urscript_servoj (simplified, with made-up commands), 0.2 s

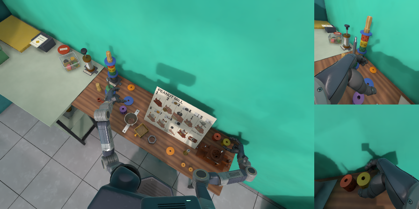R joints -15 51 76 70 14 -83 -22, 633 -227 46, 21 80 -57, 97 -26 -1, 65, tips 15 7 124, 23 87 125, 6 87 126, -10 40 66, -21 39 59. L joints 73 37 -24 97 39 -74 45, 491 542 182, 69 -33 -64, -43 -90 -1, 81, tips 15 1 124, 24 -95 126, 6 -95 126, -10 -40 66, -21 -39 59. Torso joints 527. Base. Camera 78 141 1245, 41 14 -90, 50 -86 9
right: servoj([-0.2705, 0.8844, 1.3350, 1.2161, 0.2500, -1.4409, -0.3772])
right: rq_move(82)
right: set_thumb([0.015, 0.007, 0.124])
right: set_index([0.023, 0.087, 0.125])
right: set_middle([0.006, 0.087, 0.126])
right: set_ring([-0.010, 0.040, 0.066])
right: set_little([-0.021, 0.039, 0.059])
left: servoj([1.2751, 0.6445, -0.4113, 1.6916, 0.6761, -1.2835, 0.7810])
left: rq_move(39)
left: set_thumb([0.015, 0.001, 0.124])
left: set_index([0.024, -0.095, 0.126])
left: set_middle([0.006, -0.095, 0.126])
left: set_ring([-0.010, -0.040, 0.066])
left: set_little([-0.021, -0.039, 0.059])
set_torso([0.527])
set_base([0.000, 0.000, 0.0000])

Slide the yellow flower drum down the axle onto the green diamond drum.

right: servoj([-0.2761, 0.8687, 1.3427, 1.1900, 0.2679, -1.4121, -0.3974])
right: rq_move(106)
right: set_thumb([0.015, 0.012, 0.124])
right: set_index([0.023, 0.082, 0.125])
right: set_middle([0.006, 0.082, 0.126])
left: servoj([1.2749, 0.6436, -0.4115, 1.6926, 0.6753, -1.2834, 0.7816])
left: set_index([0.024, -0.095, 0.125])
set_base([0.000, 0.000, -0.0003])
